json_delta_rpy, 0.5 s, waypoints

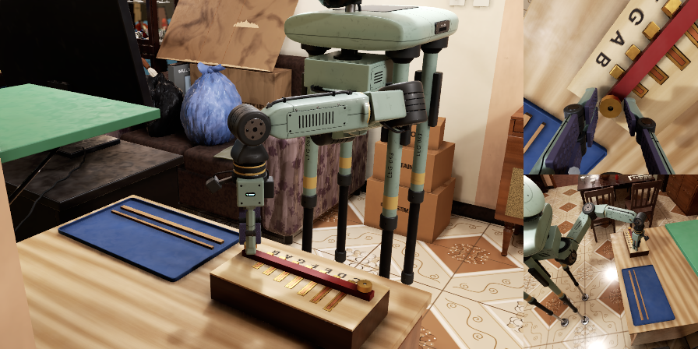R 741 97 99, 0 0 -100, 78 63 0, 33. Base. Camera 1513 684 612, -76 -55 -35, -59 81 0

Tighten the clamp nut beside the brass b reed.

{"arm": {"position": {"x": 0.0, "y": 0.3, "z": -0.2}, "rotation": {"roll": 0.0, "pitch": 0.0, "yaw": -0.2}, "grip": 0.00}, "base": {"forward": -0.1, "left": -0.1, "turn_left": 0.0}}
